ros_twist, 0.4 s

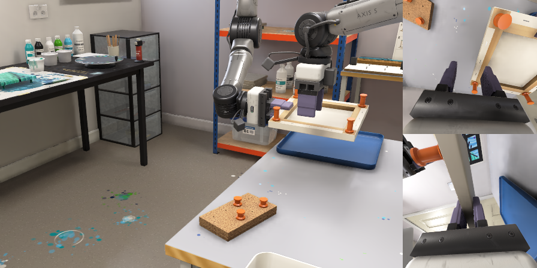R 126 153 146, -62 78 -1, -7 -7 -100, 16. L 167 297 198, 0 1 -100, -78 -62 -1, 50. Base. Camera 757 1032 462, -38 -86 -34, -92 40 0

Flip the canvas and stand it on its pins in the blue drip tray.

right_twist: {linear: {x: -0.107, y: -0.079, z: 0.035}, angular: {x: -0.91, y: 1.09, z: -0.01}}
right_gripper: {position: 0.010}
left_twist: {linear: {x: 0.000, y: -0.001, z: 0.008}, angular: {x: 0.00, y: 0.00, z: 0.00}}
left_gripper: {position: 0.050}
cmd_vel: {linear: {x: 0.000, y: 0.000}, angular: {z: 0.000}}
